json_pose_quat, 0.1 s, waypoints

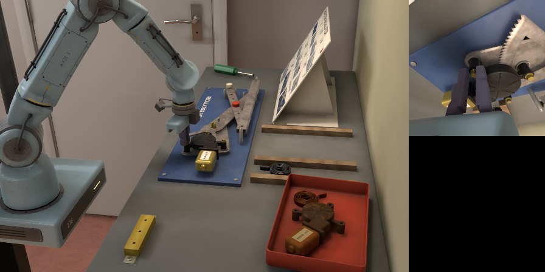R 430 255 54, 0 0 -100, 21 98 0, 12. Base. Camera 769 -1006 727, -19 87 -46, 98 20 -4
{"arm": {"position": [0.430, 0.255, 0.054], "rotation": [0.001, -0.107, -0.994, -0.002], "gripper": 0.012}, "base": [0.000, 0.000, 0.000]}

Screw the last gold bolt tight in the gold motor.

{"arm": {"position": [0.428, 0.254, 0.054], "rotation": [0.001, 0.124, -0.992, -0.002]}}
